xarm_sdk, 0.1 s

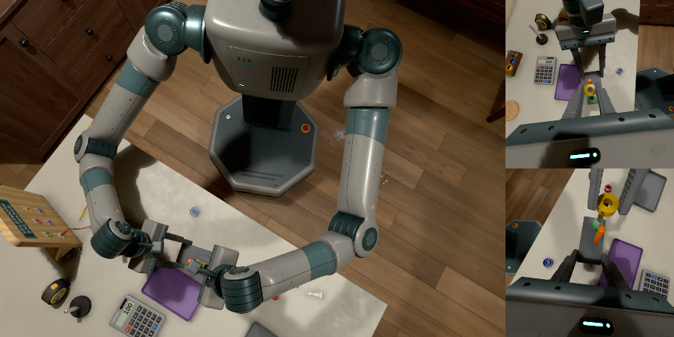R 599 -170 101, 6 48 -88, 99 -13 0, 58. L 618 -107 205, -6 -49 -87, -99 13 0, 29. Base. Camera 557 31 1120, -23 -4 -97, -16 99 0
right.set_servo_cartesian([599.5, -170.0, 100.9, -179.8, -28.8, 82.4])
right.set_gripper_position(383)
left.set_servo_cartesian([617.5, -106.7, 204.5, -180.0, -29.9, -97.5])
left.set_gripper_position(191)
base.move(0.0, 0.0, 0.0)

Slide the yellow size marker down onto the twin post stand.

right.set_servo_cartesian([599.6, -170.3, 101.7, -179.8, -29.1, 82.3])
right.set_gripper_position(315)
left.set_servo_cartesian([616.7, -114.6, 202.9, -180.0, -29.8, -97.5])
left.set_gripper_position(0)
base.move(0.0, 0.3, 0.0)
